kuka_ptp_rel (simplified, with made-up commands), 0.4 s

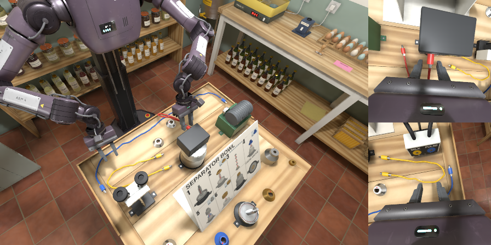R joints 6 59 -22 118 -64 -50 -67, 449 -296 129, 44 -8 -90, -11 -99 4, 36. L joints 59 24 -65 88 -76 -43 -43, 560 40 168, 38 -12 -92, 0 -99 13, 36. Torso joints 868. Base. Camera 852 -305 867, -37 41 -83, 67 74 7

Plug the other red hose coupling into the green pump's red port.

R: PTP_REL {A1 -0.28, A2 -0.29, A3 0.44, A4 0.17, A5 -0.34, A6 -0.28, A7 0.03}
L: PTP_REL {A1 5.95, A2 6.18, A3 -4.96, A4 8.12, A5 -2.38, A6 4.78, A7 9.00}
